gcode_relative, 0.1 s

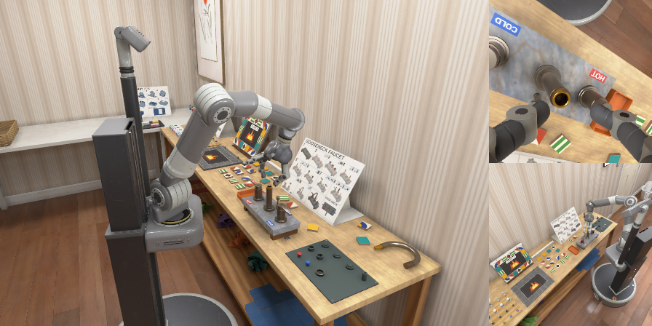R 464 154 215, -24 19 -95, -65 70 31, 42, tips 0 -34 176, 30 123 158, 0 31 178, -30 125 157. Base. Camera 159 -1099 822, 14 91 -39, 99 -16 -1

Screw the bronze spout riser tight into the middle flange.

G91 G1 X-0.2 Y0.2 Z-2.1 A-1.4 B-3.3 C6.6 S41.8
